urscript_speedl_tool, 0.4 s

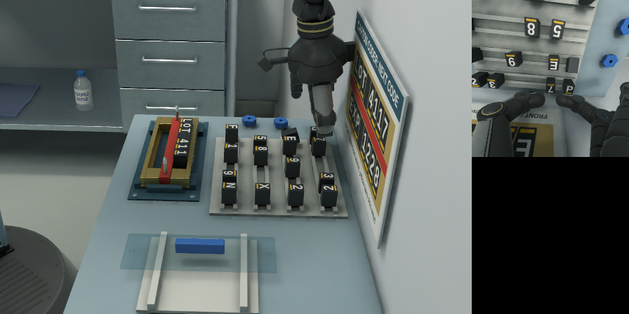R 165 499 939, 14 99 0, -2 0 100, 18, tips 0 -21 158, 30 124 157, 0 20 161, -30 123 159. Base. Camera 572, 1 52 85, 100 -2 0

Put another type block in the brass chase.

speedl(in_tool([-0.002, 0.000, 0.013, 0.00, 0.00, 0.00]), a=5)
rq_move(225)
set_thumb([0.000, 0.000, 0.000])
set_index([0.000, 0.000, 0.000])
set_middle([0.000, 0.000, 0.000])
set_ring([0.000, 0.000, 0.000])
set_base([0.000, 0.000, 0.000])
